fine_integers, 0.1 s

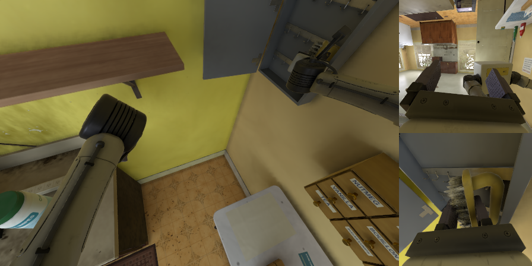R 746 -373 1469, 84 -52 -15, -53 -84 -7, 36. L 433 357 1226, -89 -20 -41, 15 -98 16, 94. Base. Head 2 55. Camera 232 3 1720, 57 2 -82, 4 -100 0
74569,-37300,146871,20644,-6648,18198,3568,43259,35726,122583,24707,543,-15650,9390,0,0,0,403,9603

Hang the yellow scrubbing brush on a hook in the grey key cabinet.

74571,-37299,146683,20731,-6562,18027,3041,43267,35731,122587,24681,556,-15674,9390,-8,6,3,405,9603
